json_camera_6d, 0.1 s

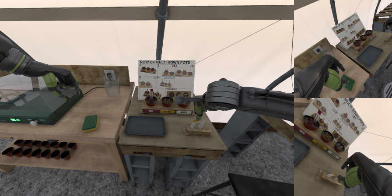R 232 79 453, 18 77 61, 19 -63 75, 10, tips 15 30 124, 15 67 126, 7 44 75, -10 40 66, -21 39 60. L -285 -11 372, 24 85 47, -40 53 -75, 12, tips 15 -28 124, 15 -66 125, 6 -43 75, -10 -40 66, -21 -39 60. Base. Camera 462, 0 -81 -58
{"right": {"position": [0.232, 0.079, 0.453], "rotation": [-0.966, 0.022, 0.259, 0.188, -0.632, 0.752], "gripper": 0.010, "thumb": [0.015, 0.030, 0.124], "index": [0.015, 0.067, 0.126], "middle": [0.007, 0.044, 0.075], "ring": [-0.010, 0.040, 0.066], "little": [-0.021, 0.039, 0.060]}, "left": {"position": [-0.285, -0.011, 0.372], "rotation": [0.887, 0.009, -0.461, -0.396, 0.530, -0.750], "gripper": 0.012, "thumb": [0.015, -0.028, 0.124], "index": [0.015, -0.066, 0.125], "middle": [0.006, -0.043, 0.075], "ring": [-0.010, -0.040, 0.066], "little": [-0.021, -0.039, 0.060]}, "base": [0.000, 0.000, 0.000]}

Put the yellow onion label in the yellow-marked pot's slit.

{"right": {"position": [0.231, 0.080, 0.453], "rotation": [-0.968, 0.033, 0.250, 0.174, -0.630, 0.757], "gripper": 0.011, "thumb": [0.015, 0.029, 0.125], "index": [0.015, 0.067, 0.126], "middle": [0.007, 0.044, 0.074], "ring": [-0.010, 0.040, 0.067], "little": [-0.021, 0.039, 0.060]}, "left": {"position": [-0.285, -0.011, 0.372], "rotation": [0.887, 0.009, -0.461, -0.396, 0.529, -0.750], "gripper": 0.012, "thumb": [0.015, -0.028, 0.124], "index": [0.015, -0.065, 0.126], "middle": [0.006, -0.043, 0.075], "ring": [-0.010, -0.040, 0.066], "little": [-0.021, -0.039, 0.059]}, "base": [0.000, 0.000, 0.000]}
